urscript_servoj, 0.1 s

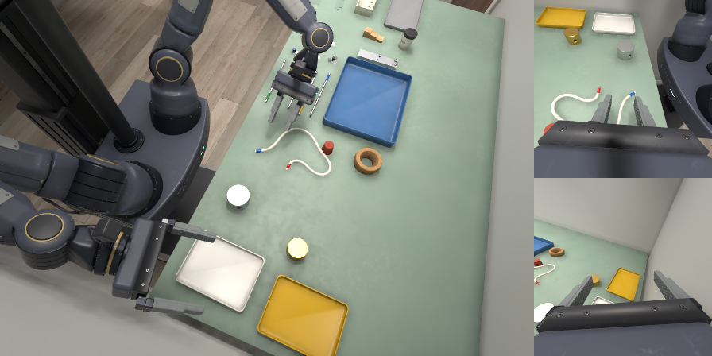R joints 2 -33 -16 132 40 19 90, 384 -311 256, 93 15 -34, 24 -94 24, 110. L joints 22 23 20 104 19 67 68, 402 126 98, -16 -71 -68, -98 21 1, 40. Torso joints 407. Camera 486 -356 764, -9 42 -90, 95 30 4
servoj([0.0310, -0.5694, -0.2778, 2.2970, 0.7009, 0.3309, 1.5794]) # right
rq_move(0) # right
servoj([0.3783, 0.3932, 0.3452, 1.8101, 0.3382, 1.1747, 1.1906]) # left
rq_move(162) # left
set_torso([0.407])

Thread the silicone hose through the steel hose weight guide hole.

servoj([0.0295, -0.5692, -0.2785, 2.2970, 0.7012, 0.3310, 1.5786]) # right
servoj([0.3502, 0.4548, 0.3294, 1.8703, 0.2911, 1.0423, 1.1594]) # left
